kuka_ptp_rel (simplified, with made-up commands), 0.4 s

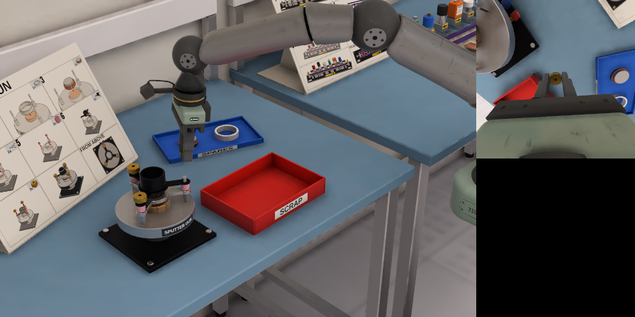R joints 40 52 -12 55 12 68 -23, 540 -489 955, 9 -5 -99, -46 -89 0, 24. Torso joints 494. Base. Camera 1445 669 1810, -58 -63 -51, -73 68 -2

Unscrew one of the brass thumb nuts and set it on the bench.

PTP_REL {A1 4.34, A2 4.18, A3 0.75, A4 1.15, A5 0.73, A6 -5.19, A7 -4.60}
GRIP(0.1)
